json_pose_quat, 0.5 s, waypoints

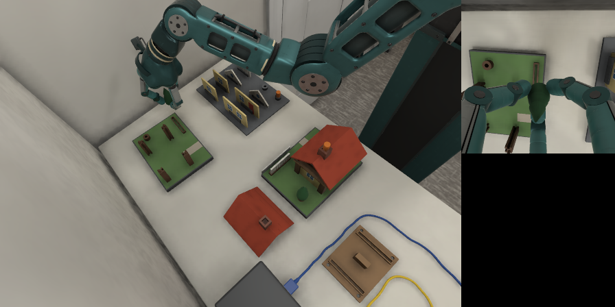R 431 -397 931, 10 -13 -99, -91 39 -14, 21, tips 0 -18 152, 17 10 153, -16 9 152. Base. Camera 493 116 1464, -17 -46 -87, -83 55 -13
{"arm": {"position": [0.431, -0.397, 0.931], "rotation": [0.006, -0.548, 0.832, -0.081], "gripper": 0.021, "thumb": [0.000, -0.018, 0.152], "index": [0.017, 0.010, 0.153], "middle": [-0.016, 0.009, 0.152]}, "base": [0.000, 0.000, 0.000]}

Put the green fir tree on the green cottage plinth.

{"arm": {"position": [0.532, -0.401, 0.898], "rotation": [0.000, -0.549, 0.833, -0.067], "gripper": 0.006, "thumb": [0.000, -0.010, 0.149], "index": [0.007, 0.004, 0.147], "middle": [-0.007, 0.004, 0.147]}, "base": [0.000, 0.000, 0.001]}
